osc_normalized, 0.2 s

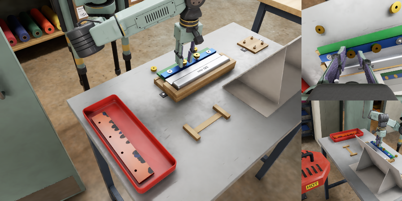R 625 193 72, 0 0 -100, 8 100 0, 33. Base. Camera 1213 -238 603, -62 30 -73, 45 89 -1

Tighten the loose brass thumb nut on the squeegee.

[0.000, 0.000, -0.002, 0.002, 0.000, 0.682, 0.45, 0.000, 0.000, 0.000]
